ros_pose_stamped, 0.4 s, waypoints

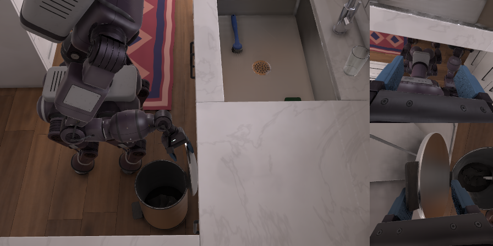R 451 -377 585, 44 -42 -79, -89 -31 -32, 69. L 553 -41 1189, 0 0 -100, 0 -100 0, 94. Camera 473 -1083 1971, -1 52 -85, 100 -1 -1
right_pose: {position: {x: 0.4510, y: -0.3766, z: 0.5854}, orientation: {x: 0.745, y: -0.585, z: 0.319, w: 0.034}}
right_gripper: {position: 0.0688}
left_pose: {position: {x: 0.5529, y: -0.0407, z: 1.1887}, orientation: {x: 1.000, y: 0.000, z: 0.000, w: 0.000}}
left_gripper: {position: 0.0940}

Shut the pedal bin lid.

right_pose: {position: {x: 0.3680, y: -0.3985, z: 0.5582}, orientation: {x: 0.695, y: -0.649, z: 0.301, w: -0.070}}
right_gripper: {position: 0.0686}
left_pose: {position: {x: 0.5530, y: -0.0410, z: 1.1889}, orientation: {x: 1.000, y: 0.000, z: 0.000, w: 0.000}}
